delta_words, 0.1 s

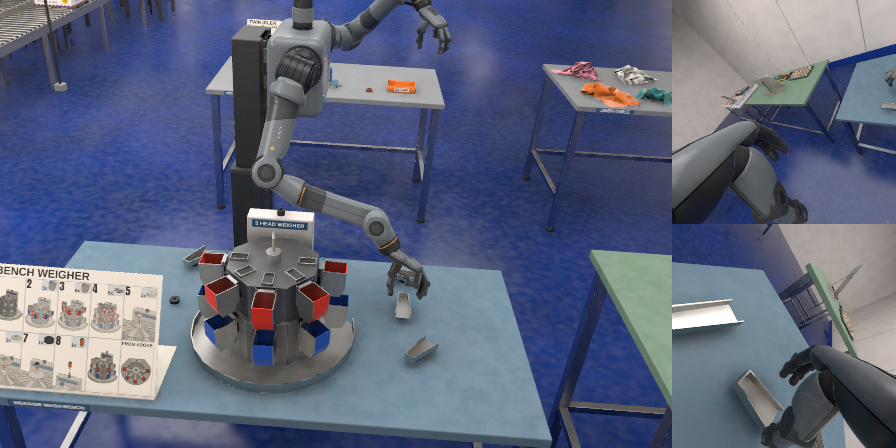R 253 1071 1445, -4 94 -33, 100 4 -1, 67, tips 16 5 124, 27 89 125, 6 89 125, -13 40 66. L 362 553 2191, 1 100 1, -81 0 59, 69, tips 17 -4 124, 27 -89 125, 6 -89 125, -13 -40 67. Base. Camera 1865, 2 51 86, 100 -5 0

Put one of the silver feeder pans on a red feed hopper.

R right 0 tipaway 0 open 1t500500500i500500500m500500500r500500499 L left 1 open 1t500500500i500500500m500500500r500500500 B500500500
